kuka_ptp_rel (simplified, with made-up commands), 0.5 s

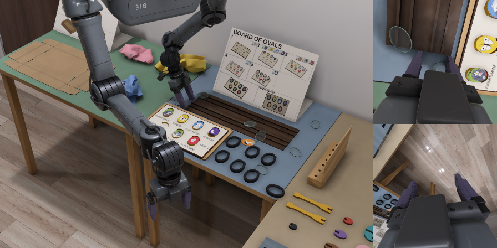R joints 19 -2 -7 78 1 -97 7, 537 -183 247, 0 0 -100, 0 -100 0, 94. L joints -31 15 -106 42 68 -38 100, -198 220 17, 36 21 -91, 50 -86 0, 58. Torso joints 771. Base. Camera 1437 -554 1361, -70 33 -63, 43 90 0

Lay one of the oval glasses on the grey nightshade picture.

L: PTP_REL {A1 -0.86, A2 -0.49, A3 0.12, A4 -1.33, A5 0.22, A6 0.58, A7 0.57}
